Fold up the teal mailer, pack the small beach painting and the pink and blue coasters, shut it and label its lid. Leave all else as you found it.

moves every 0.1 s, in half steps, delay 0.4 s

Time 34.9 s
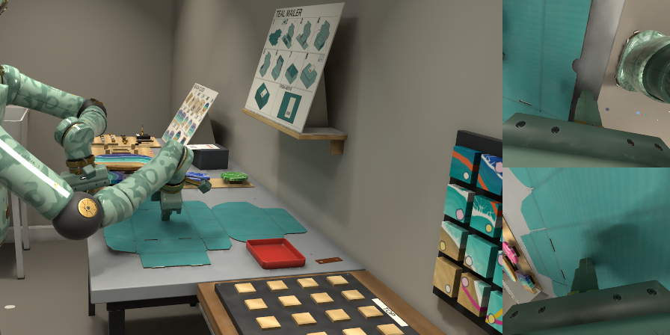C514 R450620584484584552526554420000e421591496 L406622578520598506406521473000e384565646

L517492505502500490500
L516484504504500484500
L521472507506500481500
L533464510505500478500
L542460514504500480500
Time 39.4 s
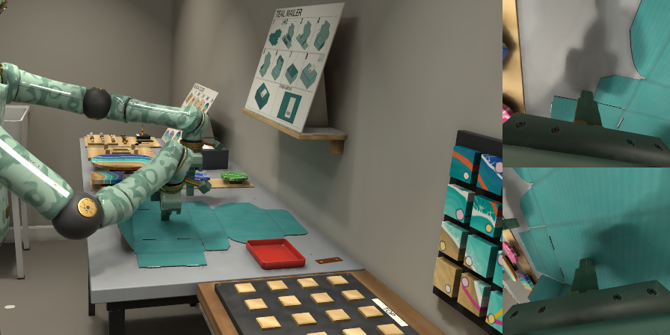C514 R449620584484584552526554420000e421591496 L460620633499600501527501404000e389556643

L505502487
L506502475
L506502476
L503500488
L503490488497504501500
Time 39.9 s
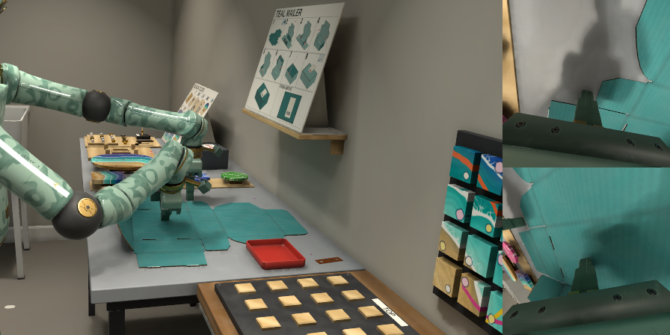C514 R449620584484584552526554420000e421591496 L461623632500600502527502404000e390558642

L504474486497508501500
L506460481496506500500
L506456475492504499500
L508454462486502496500
L512458446483500495500
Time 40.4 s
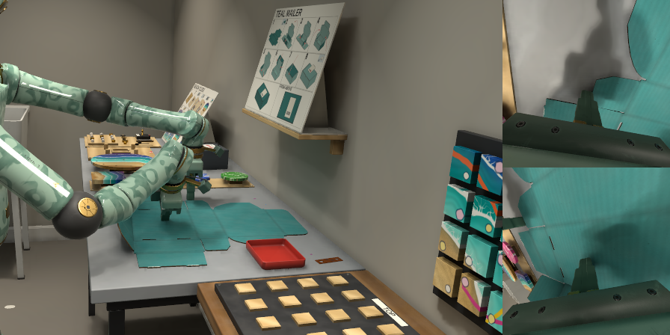C514 R449620584484584551526554420000e421591496 L461621631499600503526503403000e390558641

L516472431480500496500
L521490420478502495500
L523506425482502497500
L523520431488500497500
L521534440
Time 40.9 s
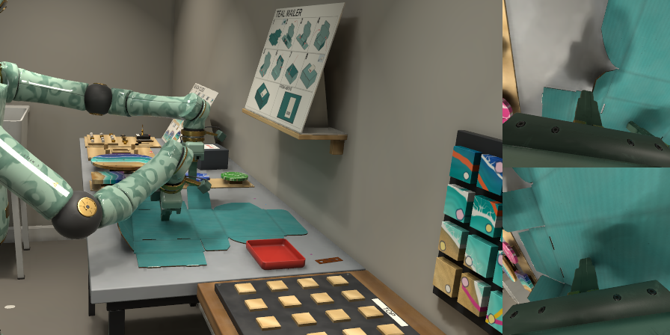C514 R449620584484584551526554420000e421591496 L463609623502600495524494403000e391553642

L517544451498500499500
L511546468
L507532483500500500500
L505478493507500505500
L503424497512500507530
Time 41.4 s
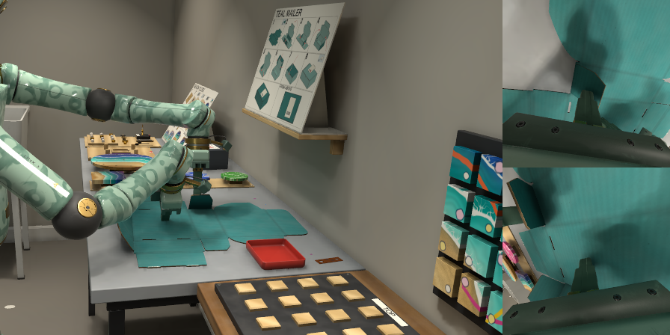C514 R449620584484584552526554420000e421591496 L469615603504599484523483404000e397557629

L501416509514500508500
L498438525511502509538
L495464548511500509500
L492486560511500509500
L492514549508500506500
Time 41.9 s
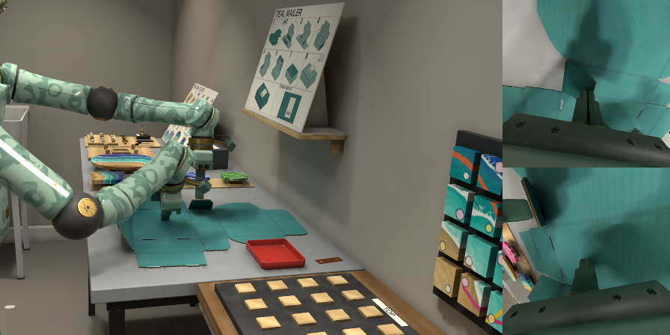C514 R449620584484584552526554420000e421591496 L470608600501599489524489403018e399554624

L495538526
L497544507502500501500
L499536497
L500522496
hold
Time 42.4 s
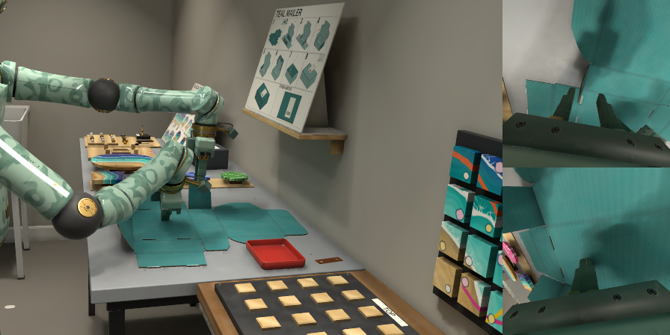C514 R449620584484584552526554420000e421591496 L468606612494600498524500403040e400549624

hold
L501500503500500500476
hold
hold
hold
hold
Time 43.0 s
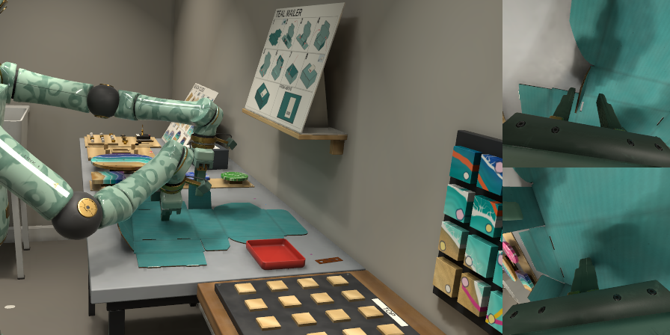C514 R449620584484584552526554420000e421591496 L468611611494600499524500403040e400552623

hold
L507504499
L512504498499500502494
hold
hold
L501500503500500500497
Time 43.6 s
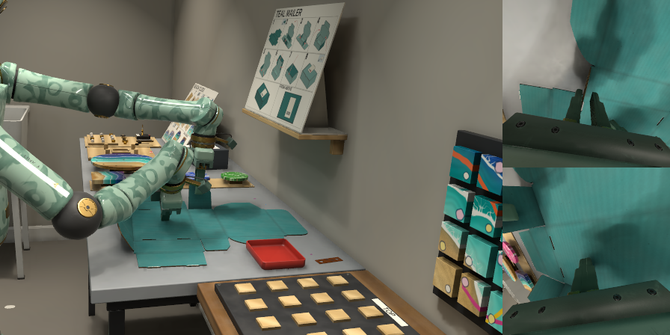C514 R449620584484584552526554420000e421591496 L468610611494600499524500403016e400551622

hold
L502500501500500500497
hold
hold
L499498497
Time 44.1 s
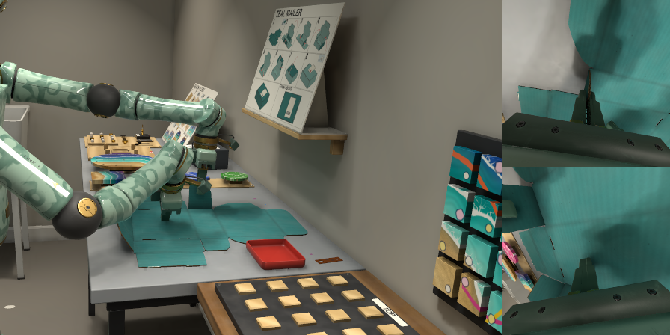C514 R449620584484584552526554420000e421591496 L469611611493600498524500403004e402551619

L489494495500502496500
L475490492501502494504
L453488487499502493500e465506587
L436492482499500493500
R501516498 L428506476503496493500
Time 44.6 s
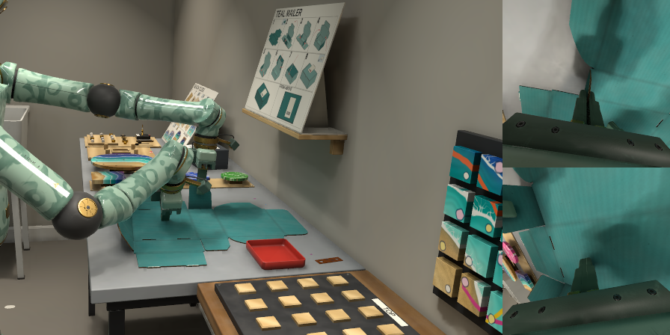C514 R449620584484584552526554420000e421591496 L469611611495600500524501403002e400551623

L429522472505492493500
L439538470502484494500
L450548470498476495500
L466550473496476494504
L478548480492480499500
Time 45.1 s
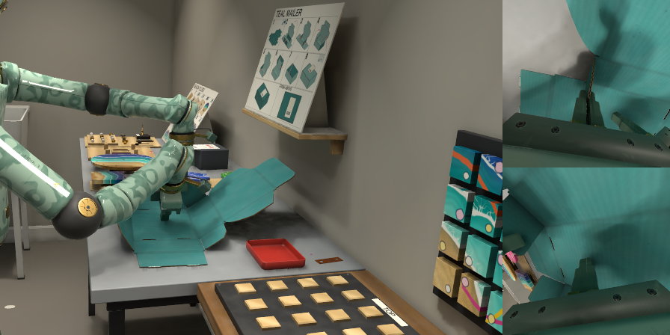C514 R449620584483584552526554420000e421591496 L455610608507600506528503404003e390553644

L487544486489488506500
L490540487483496514500
L492534492485500515500
hold
hold
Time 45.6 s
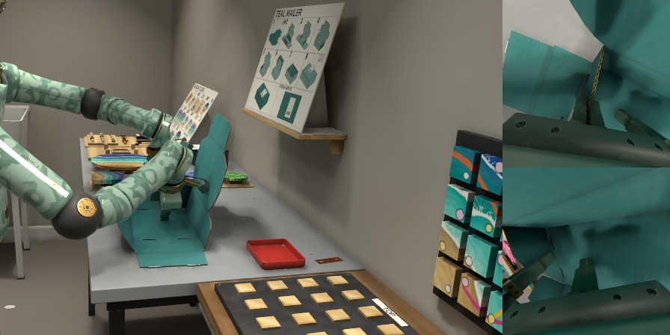C514 R449620584484584552526554420000e421591496 L447618603512599510544504410003e387557646

hold
R488478482493502497500 L502510501497502501490
R475438468489504495500
R469416461490504493500 L502510501
R462418458490504493500
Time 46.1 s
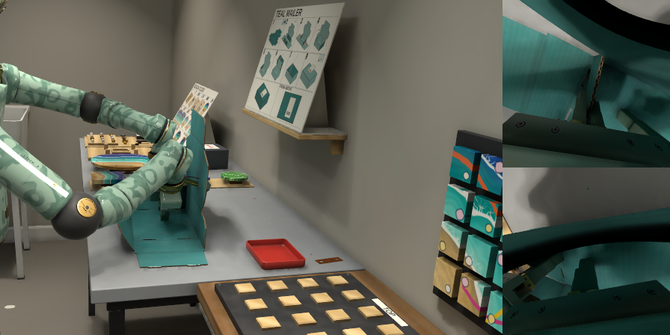C514 R449620584484584552526554420000e421591496 L446622602505600503545501411003e387559645

R448440449490504493500e521474457
R434462441490502493500e512482451
R427478436490502493500e509482447
R425488436488504493500e509480447
R430508435487504495500e501490451
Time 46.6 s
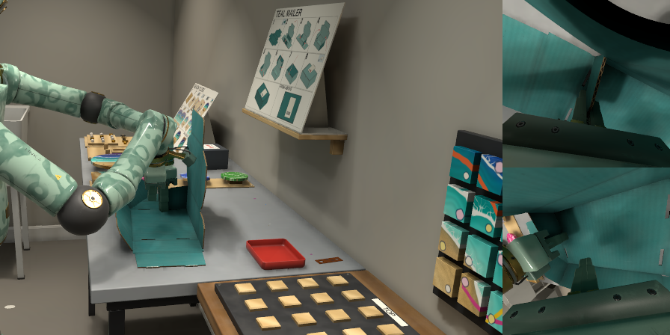C514 R439602574492589545526545415000e427584486 L447622602505600503545500410002e387559645

R443528439489502495500
R474546454499500493500
R506556470507498490500 L500510500500500500500
R539544484510498487500 L502508501505500489500
R560522493510498487500e463528474 L504508502509500478500
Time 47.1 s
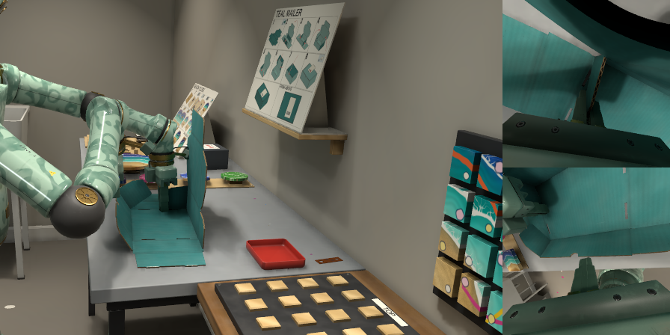C514 R422601559499593537526536411000e428582475 L447622602505600503545500410002e387560645

R556510496509500489500 L505508504516500468500
R545506497508500491500 L505512504519502465500
R527506498 L505512504518502462500
R513504499 L506512502520500463500
L504508502519500460500
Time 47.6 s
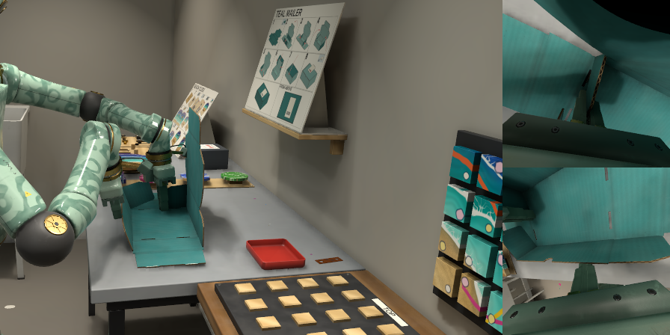C514 R428610553508590544531540414000e418590464 L447621602512599506545500411003e386559646

R501500492 L501508503517502466500
R500506454 L502508501512502477500
R501514416
R512516401 L500512500
R528514410e460474416
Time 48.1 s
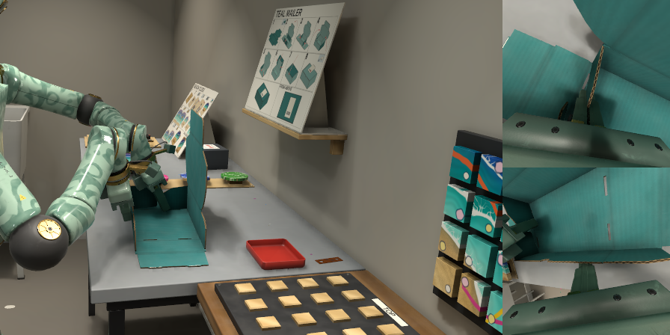C514 R432611553510588546532541415000e416592462 L448621603541589521545500411002e383562649

R551508456 L500514500
R569504506 L500516500
R568500544
R555500565
R528500577
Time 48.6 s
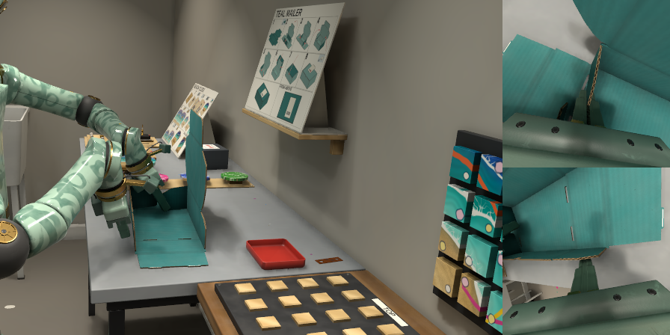C514 R438614532511588547532541415000e408586442 L448620603545586523544501410002e382563649

R502500583e521520578
R475498574e509520565
R457498560
R456500542
R470500524503500499500
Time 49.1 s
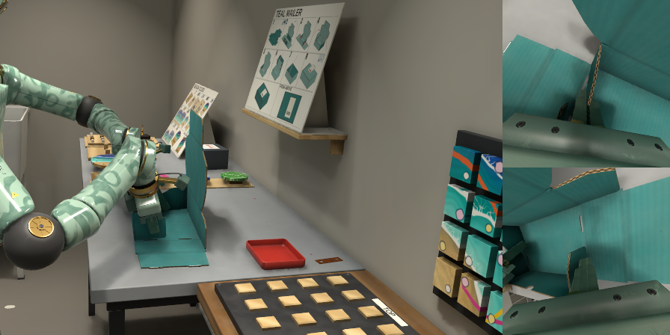C514 R449614547510588546532541415000e416589456 L448621603545586523544501410002e382563649

R524496504508498501500
R578492485516496504500
R599492457520494504500
R594496433520494504500e491492455
R586498419518496503500e486494455
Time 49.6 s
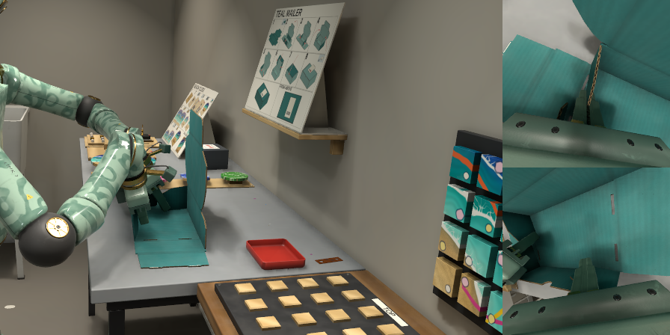C514 R441614559511587547533542415000e417593468 L448621603545586523544501410002e382563649

R582500415519496502500
R578500418519496502500
R574500427518496503500
R572502468516496503500
R562504513513498501500
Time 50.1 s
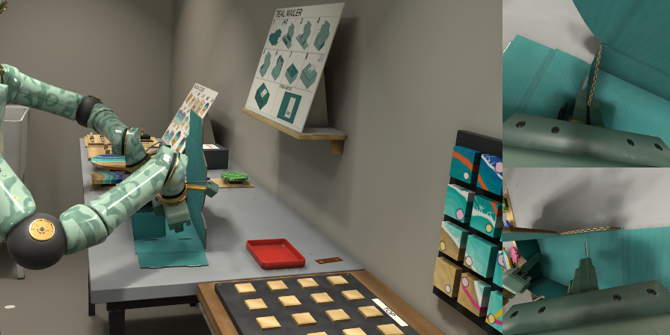C514 R468613541504577563535558427000e416589457 L448621603545586523544501410002e382563649

R528504547503500497500
R489504556494502493500
R449502537491504492500e475524492
R421500517491506490500e457528464
R414502522491504490500e459526469
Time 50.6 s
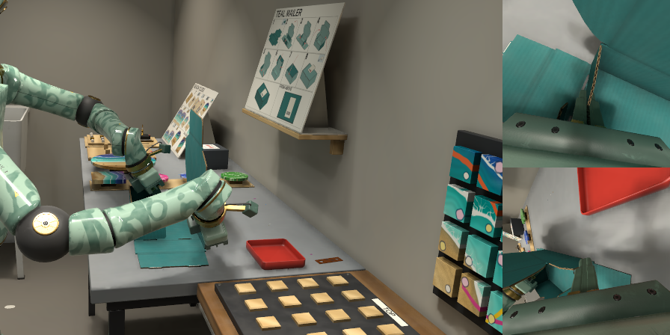C514 R484613535500568573535568436000e420587460 L448621603545586523544501410002e382563649

R422502545492502492500
R444502570492502492500 L499516502
R469500583491504492500
R496498581491504492500
R517498568492502492500
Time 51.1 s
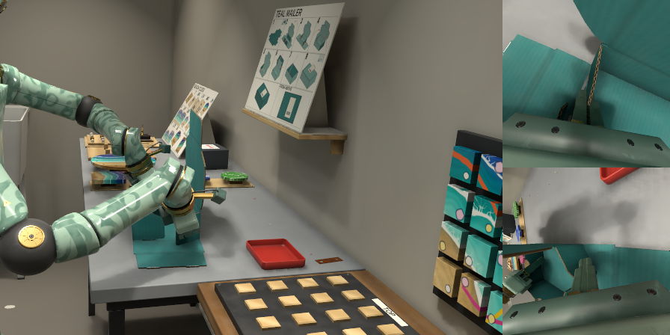C514 R467614544509573567539560430000e414592458 L448621602545586523544501410002e382563649

R521500548494502493500
R512498527493502495500
R479488493487502501500
R448474465480504507500
R448450454476506510500
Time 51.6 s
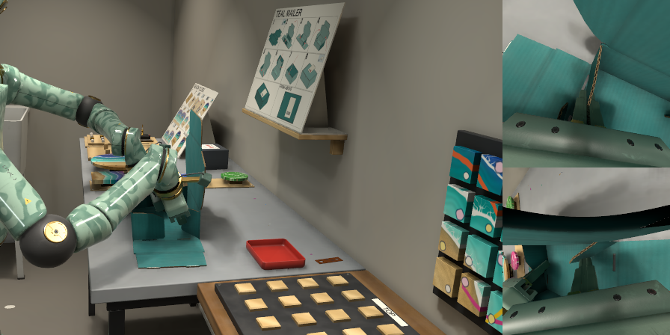C514 R464614564518578560541550424000e417594473 L448621602545586523544501410002e382563649

R466432451474504511500
R494446432474504511500e541436474
R514474410473504512500e526444459
R524504402473504512500e512458451
R529526401471504512500e502468453
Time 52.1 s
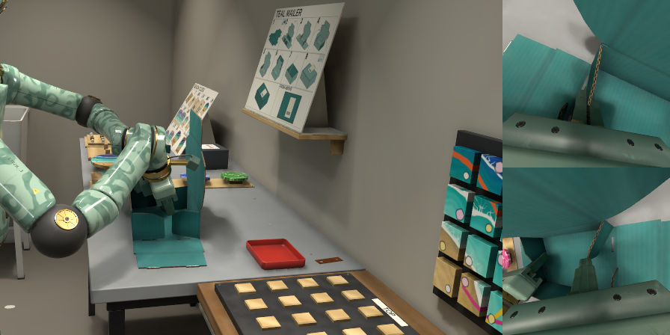C514 R456606558517587547536539415000e421589471 L448621602545586523544501410002e382563649

R531538402471504512500e498478458
R531542402471504512500e494482463
R531544402472504510500e494486469
R529542406474506511500e494488473
R524542423477504508500e494496482
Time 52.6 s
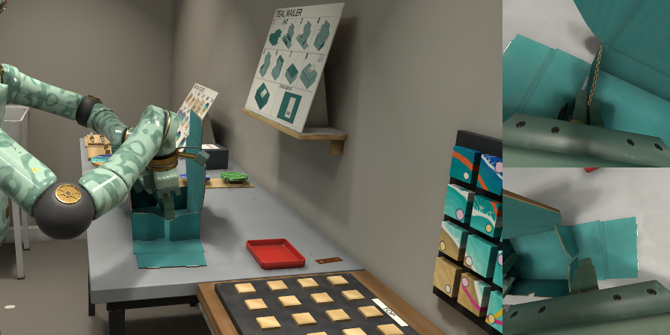C514 R460604534509597524530520407000e427577460 L448621602545586523544501410002e382563649

R518538447482502506500e493504491
R509542469
R502542490
R500526500
R501508503
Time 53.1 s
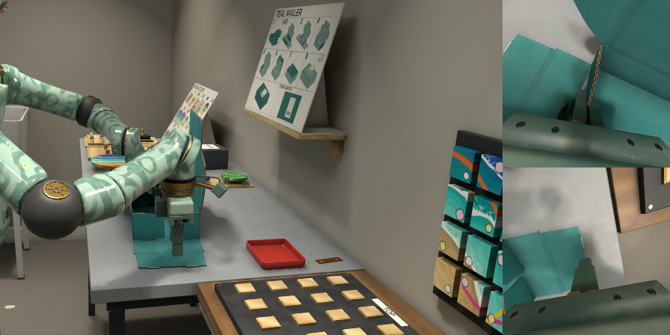C514 R468617509501600500525500403000e425574452 L448621602545586523544501410002e382563649

hold
hold
R497504516500502500500
R495504528 L499518502
R495504528500502500500
R498502519
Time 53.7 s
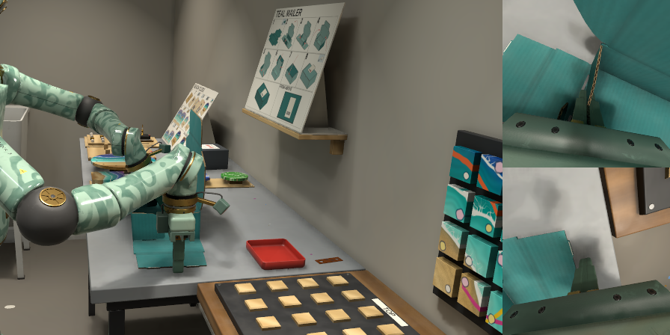C514 R468622508500600499525499403000e424576452 L448621602545586523544501410002e382563649

R499492513
R498478514
R496462520506500501500
R493452527508500501500
R489448541508500501500
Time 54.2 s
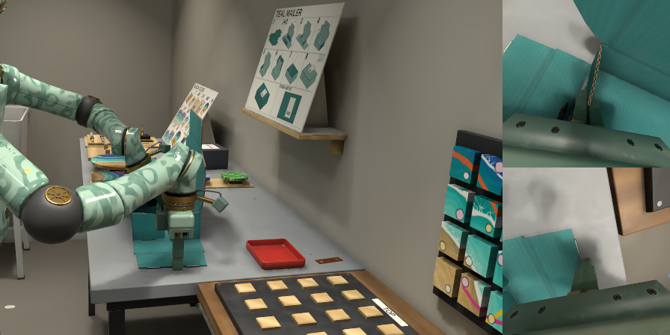C514 R468622511501600497524497403000e425576455 L448621602545586523544501410002e382563649

R485448555510500502500
R480458572512498503500e520490535
R480474572517498505500e512506533
R495496511527498507500e482522481
R515512439537500509500e448532428
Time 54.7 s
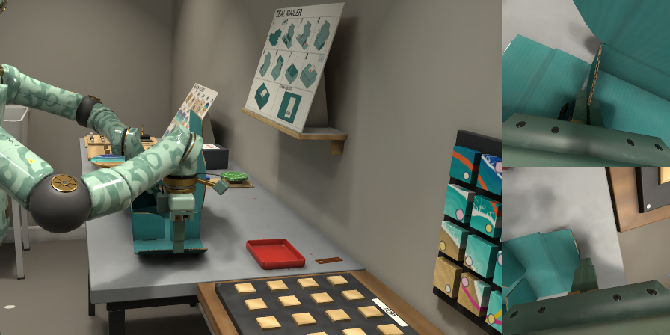C514 R467610515501600500523500403000e430569456 L448621603545586524545501410002e382563649

R522548412544500510500e428550419
R520578428542500509500e427558443
R511560459526500505500
R504520486
hold
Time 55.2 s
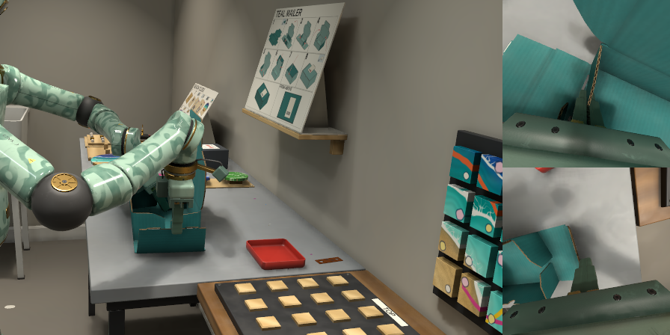C514 R466607516494597523523524405000e422575449 L448621603545586523544501410002e382563649

hold
hold
hold
R501500503
R503500503501500503500
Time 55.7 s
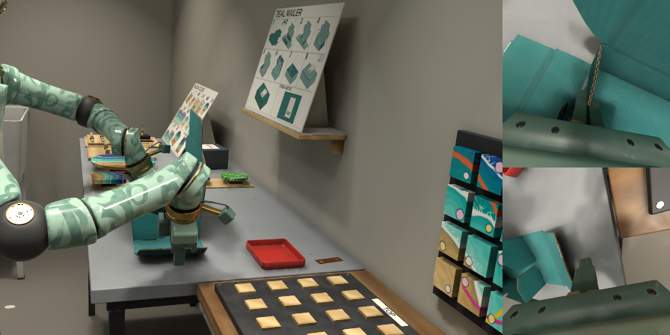C514 R468617508491592538522539411000e416580445 L448621603545586523544501410002e382563649

hold
R501500503500500500500
hold
hold
R495512522517498505500
R491516542532498507500
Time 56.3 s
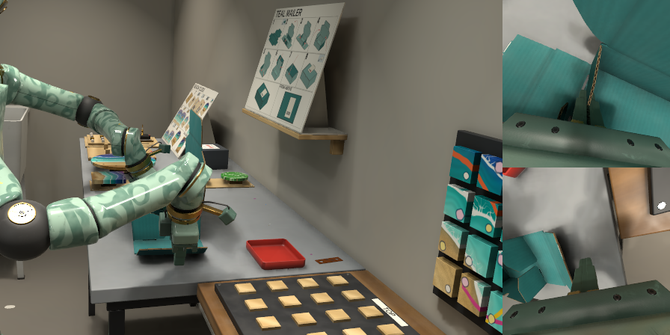C514 R468617509491592538522539411000e417580445 L448621603545586523544501410002e382563649

R488494549522500505500
R488470549504500502500
R490482548478500495500
R490512544456500490500e538490549
R491532537441500486500e544490566
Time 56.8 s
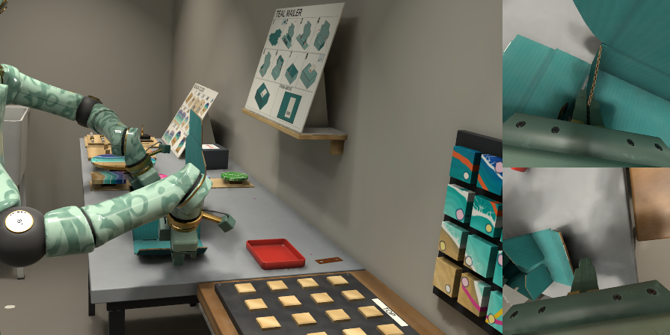C514 R466618516487585551521552417000e415584447 L448621603545586523544501410002e382563649

R490552539435500485500
R497536532449500487500
R497510523471500492500
R496492516488500497500
R496476514500500500500
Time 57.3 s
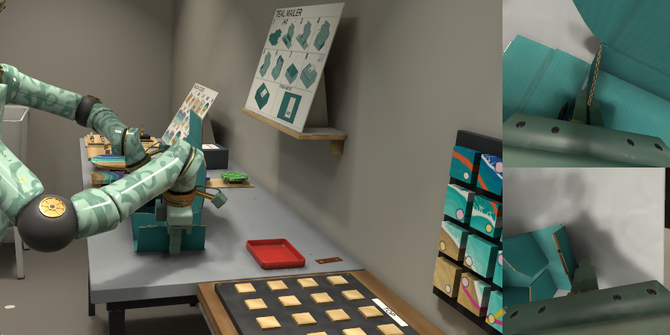C514 R464621527496599514524514404000e425580461 L448621603545586523544501410002e382563649

R493464521524500506500
R491458531547500511500
R488458543563498516500e469532470
R486460553571498517500e461546479
R485472561572500520500e456556492
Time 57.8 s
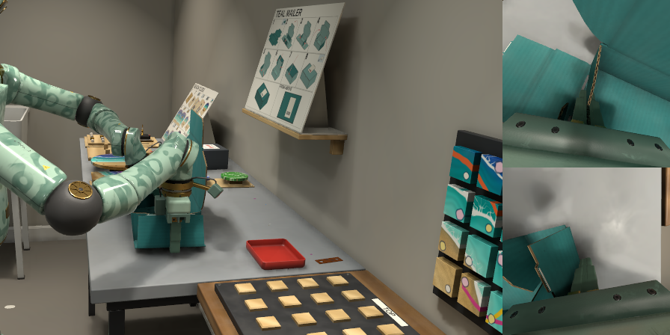C514 R463617529499600505524505403000e429577465 L448620603546586524545501411002e382563649

R488472554566500517500e456552501
R493452532547500511500e477526499
R498438514526502505530
R491462520508500501500
R482500532496500500533
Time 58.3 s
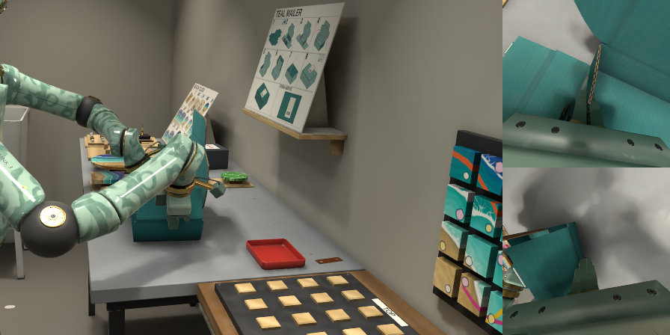C514 R460608542484578561519563425000e419587461 L448620603547585525545501411002e382563649

R484520539484500497500
R489526537476500494500
R496524524470500489500
R502522512464502483500
R506522507463502474500
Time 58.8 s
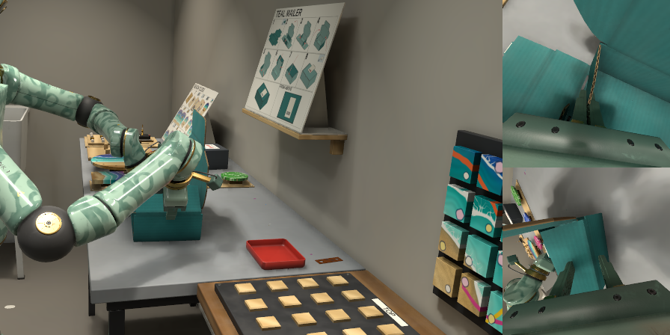C514 R457601549484574565518567428045e421587463 L448620603547585525545502411002e382563649

R507524505465504465500e512494529
R510528507467506460500
R512530507469508456500
R515528506470510453500
R517528501473514452493
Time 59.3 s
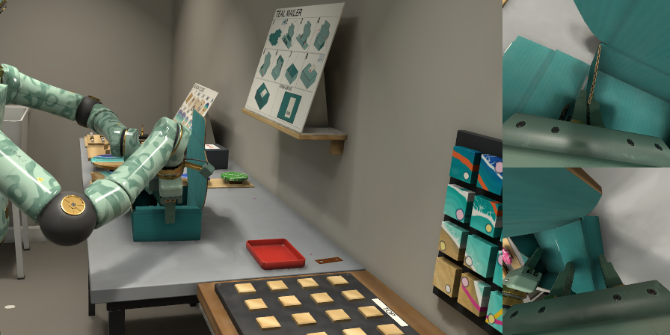C514 R457607552502592539527537411045e426583470 L448620603547585525545501411002e383563649

R518522494483512458500
R516516487493506465480
R513512486499502476500
R509510489501500487490
R508510491500500496490
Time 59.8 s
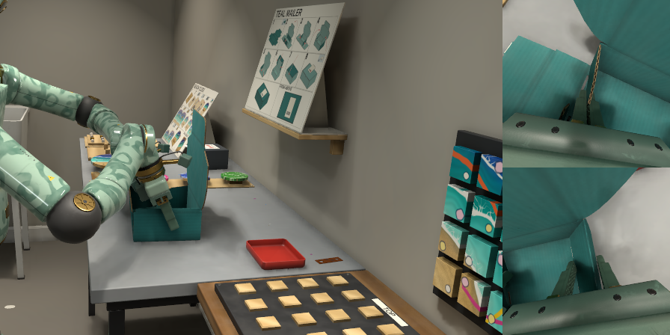C514 R460614553544589514525503403039e425586477 L448620603547585525545501411002e383563649

R509510495500502500492
R508508497500502500493
R507506499500500500494
R507500499500500500495
R507494499498502499495
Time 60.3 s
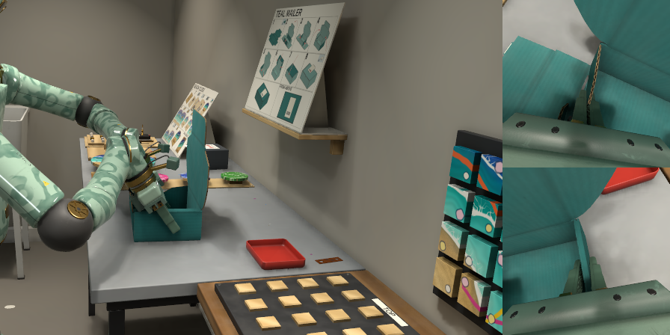C514 R461615551554583514525500403012e423588474 L448620603547585525545501411002e382563649

R506494501500502500495
hold
hold
hold
hold
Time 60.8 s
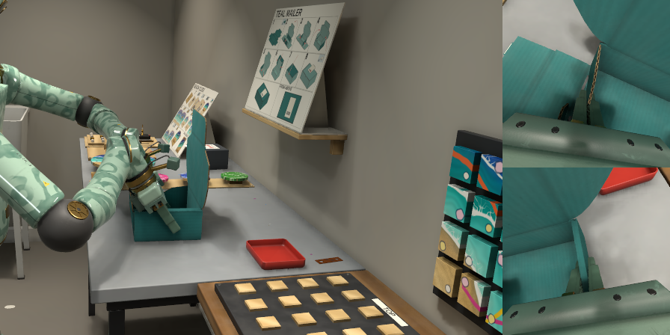C514 R461615551555583514525500403009e423588473 L448620603547585524545501411002e382563649

hold
R508506501502500501507
R512516503502498501500
R510520502
R508524501
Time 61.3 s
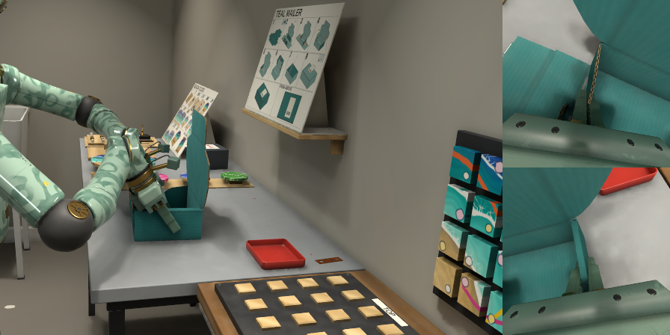C514 R462615551555583514525499403009e423588474 L448620603547585524545501411002e382563649

R506526501
R506526501
R504526500
R504526500
R504528500499500502500
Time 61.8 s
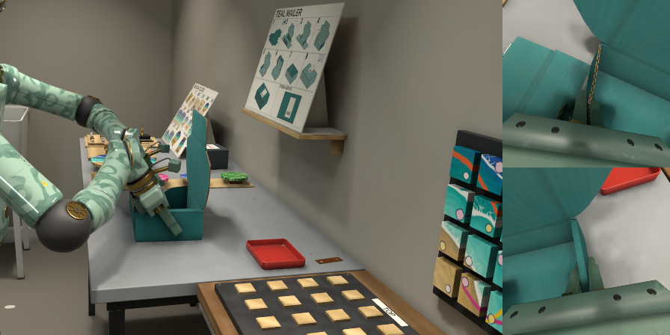C514 R463617551555582515526500403009e423588473 L448620603547585525545501411002e383563649

R504530500
R506530501
R506530501
R506528501501500498507
hold
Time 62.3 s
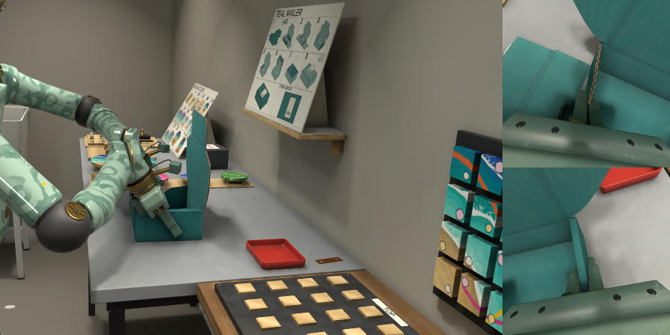C514 R462618551554583514526500403009e423588473 L448620603547585525545501411002e383563649

hold
R506526501
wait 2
R507526499495500496525 L498512499498502499516
R509526495489500495500 L495498502497502501500
R510524491483500493500 L487458501494504508500
R511522489481500490500 L482420501491508516500
